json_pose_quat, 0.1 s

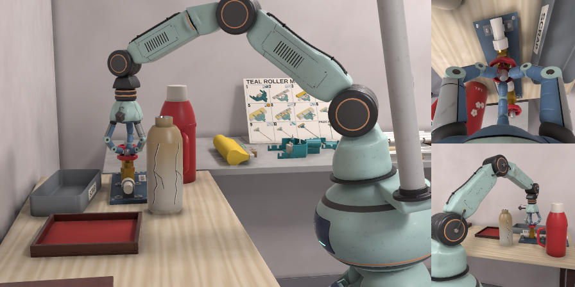R 547 -193 904, 0 0 -100, 82 -57 0, 24, tips 0 -20 132, 17 10 132, -17 10 133. Base. Camera 373 1413 1227, -5 -98 -18, -100 5 0
{"arm": {"position": [0.547, -0.193, 0.904], "rotation": [0.000, 0.885, 0.466, 0.000], "gripper": 0.024, "thumb": [0.000, -0.020, 0.132], "index": [0.017, 0.010, 0.132], "middle": [-0.017, 0.010, 0.133]}, "base": [0.000, 0.000, 0.000]}

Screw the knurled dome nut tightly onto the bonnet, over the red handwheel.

{"arm": {"position": [0.547, -0.192, 0.904], "rotation": [-0.001, 0.754, 0.657, -0.002], "thumb": [0.000, -0.019, 0.132], "middle": [-0.017, 0.009, 0.132]}}
